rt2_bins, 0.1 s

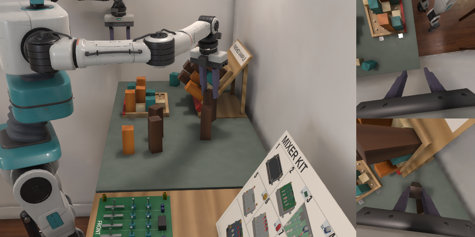R 619 -155 134, 11 6 -99, 48 -88 1, 37. L 463 427 167, 0 0 -100, -93 36 0, 58. Camera -79 -1379 675, 38 82 -42, 91 -42 1

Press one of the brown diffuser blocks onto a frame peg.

0 118 142 134 129 128 137 200 128 128 128 128 128 128 140
